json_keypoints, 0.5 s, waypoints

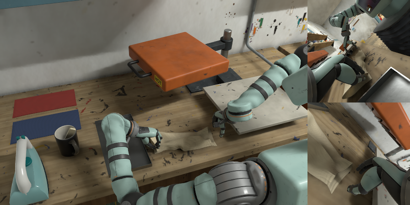R 452 52 38, 0 1 -100, 99 -10 0, 46, tips 12 10 105, 18 69 106, 3 69 106. L 456 314 29, -2 -31 -95, 4 95 -31, 0, tips 13 -32 104, 18 -44 105, 3 -45 105. Camera -271 556 832, 75 -24 -61, -32 -95 -1
{"right": {"points": [451.6, 51.2, 157.9, 418.9, 55.2, 37.9, 484.7, 48.5, 38.0], "thumb": [12.4, 9.8, 104.6], "index": [17.7, 68.5, 105.7], "middle": [3.1, 68.5, 105.5]}, "left": {"points": [457.7, 351.0, 143.6, 456.3, 324.0, 26.3, 455.5, 304.7, 32.5], "thumb": [13.2, -31.7, 104.2], "index": [18.2, -44.4, 105.4], "middle": [3.4, -44.8, 105.2]}}

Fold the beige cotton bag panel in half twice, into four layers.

{"right": {"points": [449.2, 51.9, 201.2, 418.4, 49.9, 80.6, 484.7, 54.9, 81.9], "thumb": [12.6, 9.5, 104.4], "index": [18.0, 68.7, 105.7], "middle": [3.5, 68.0, 105.5]}, "left": {"points": [457.7, 351.2, 143.6, 456.2, 324.0, 26.3, 455.5, 305.0, 32.4], "thumb": [13.0, -37.4, 102.4], "index": [17.9, -41.4, 104.3], "middle": [3.5, -42.8, 104.3]}}
